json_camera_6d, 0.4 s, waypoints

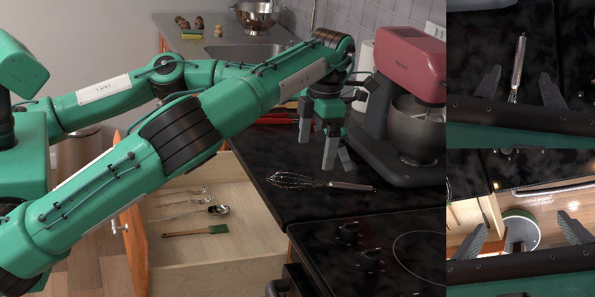R 186 3 1159, -6 89 45, 26 45 -86, 110. L 307 27 1448, 39 82 41, 1 45 -89, 60. Camera 1649, 6 -89 -45
{"right": {"position": [0.186, 0.003, 1.159], "rotation": [0.963, -0.069, 0.262, 0.265, 0.446, -0.855], "gripper": 0.110}, "left": {"position": [0.307, 0.027, 1.448], "rotation": [0.921, -0.350, -0.169, 0.006, 0.448, -0.894], "gripper": 0.060}}

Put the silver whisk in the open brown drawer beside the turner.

{"right": {"position": [0.185, 0.002, 1.159], "rotation": [0.963, -0.070, 0.261, 0.265, 0.445, -0.856], "gripper": 0.110}, "left": {"position": [0.308, 0.032, 1.450], "rotation": [0.919, -0.356, -0.171, 0.007, 0.447, -0.894], "gripper": 0.060}}
